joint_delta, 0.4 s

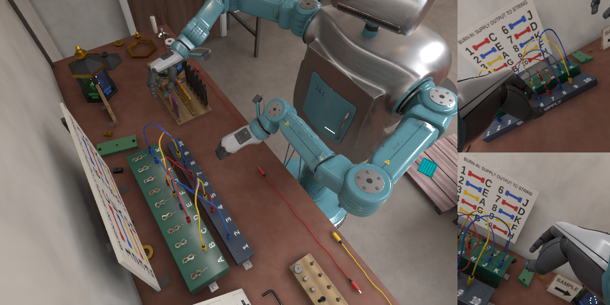R joints 93 71 -82 112 47 -39 66, 599 -289 230, 43 30 -85, 90 -5 44, 10, tips 16 29 124, 15 65 126, 6 44 74. L joints 95 18 -92 112 36 -81 106, 513 -34 146, 19 -27 -94, -98 -4 -19, 10, tips 15 -29 125, 15 -64 125, 6 -43 75. Torso joints 288. Base. Camera 753 401 890, -28 -48 -83, -85 52 -2

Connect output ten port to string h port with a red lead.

R542479504679503202549499t500500500i500500500m500500500 L523589504576554490465501t500500500i499500500m500499501 T501 B500500500
